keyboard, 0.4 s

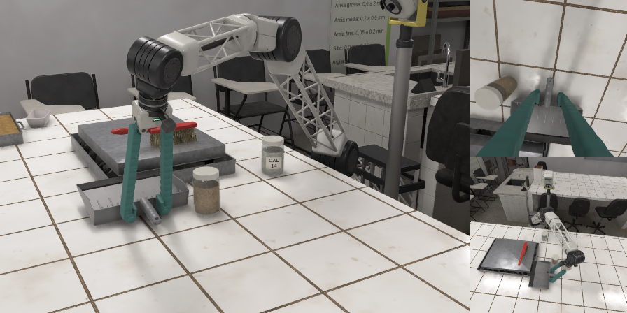R -233 572 1261, -15 95 29, -88 0 -48, 64. Camera 609, 0 33 94, 100 1 0

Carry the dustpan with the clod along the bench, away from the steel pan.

> a2 f6 w4 x25
